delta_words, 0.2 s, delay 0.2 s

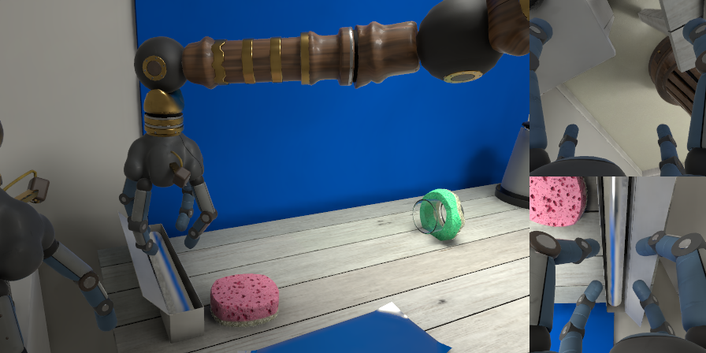R -159 325 673, -3 100 5, -94 -5 35, 71, tips 0 -45 178, 45 0 179, 0 46 179, -46 0 179. L -257 314 347, 0 100 0, 74 0 67, 195, tips 0 110 179, 110 0 179, 0 -110 179, -110 0 179. Camera 455, 1 31 95, 100 -3 0

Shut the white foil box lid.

R up 1 away 1 tipaway 1 close 1t500500500i500501500m500500500r501500500 L right 0 tipaway 0
